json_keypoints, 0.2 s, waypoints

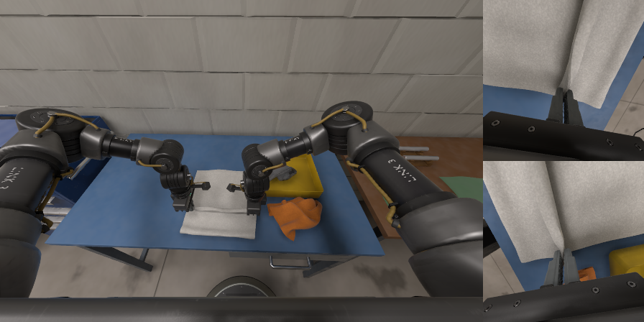R 420 -45 893, 0 0 -100, 100 -5 0, 5. L 433 209 894, -1 0 -100, -100 3 1, 4. Base. Head 0 48. Camera 129 0 1515, 67 0 -74, 0 -100 0
{"right": {"points": [419.7, -44.5, 1013.1, 407.5, -44.2, 893.0, 432.6, -45.4, 893.1]}, "left": {"points": [433.7, 208.6, 1014.0, 420.7, 209.3, 894.1, 445.2, 208.4, 893.9]}, "base": [0.0, 0.0, 0.000], "head": [-0.001, 0.837]}

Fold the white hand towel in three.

{"right": {"points": [425.7, -45.9, 993.3, 414.1, -45.6, 873.2, 438.3, -46.8, 873.3]}, "left": {"points": [439.2, 208.9, 994.0, 428.9, 209.3, 874.1, 448.9, 208.6, 874.0]}}
